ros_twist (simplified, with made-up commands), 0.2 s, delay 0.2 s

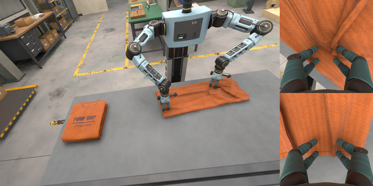R 461 -232 819, 0 0 -100, 100 6 0, 48, tips 19 -30 132, 19 34 131, -19 34 131, -19 -29 131. L 301 212 821, 0 0 -100, 80 -60 0, 46, tips 19 34 131, 19 -28 131, -19 -28 131, -19 28 131. Base. Camera 1086 -352 1635, -70 -6 -71, 6 99 -13

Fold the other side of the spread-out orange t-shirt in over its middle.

right_twist: {linear: {x: 0.000, y: 0.000, z: 0.000}, angular: {x: 0.00, y: 0.00, z: 0.00}}
right_gripper: {position: 0.043}
right_thumb: {thumb_x: 0.000, thumb_y: 0.000, thumb_z: 0.000}
right_index: {index_x: 0.000, index_y: -0.009, index_z: 0.001}
right_middle: {middle_x: 0.000, middle_y: -0.015, middle_z: 0.000}
right_ring: {ring_x: 0.000, ring_y: 0.000, ring_z: 0.000}
left_twist: {linear: {x: 0.000, y: 0.000, z: 0.000}, angular: {x: 0.00, y: 0.00, z: 0.00}}
left_gripper: {position: 0.025}
left_thumb: {thumb_x: 0.000, thumb_y: 0.000, thumb_z: 0.000}
left_index: {index_x: 0.000, index_y: -0.009, index_z: 0.009}
left_middle: {middle_x: 0.000, middle_y: -0.009, middle_z: 0.008}
left_ring: {ring_x: 0.000, ring_y: 0.011, ring_z: 0.008}
cmd_vel: {linear: {x: 0.000, y: 0.000}, angular: {z: 0.00}}
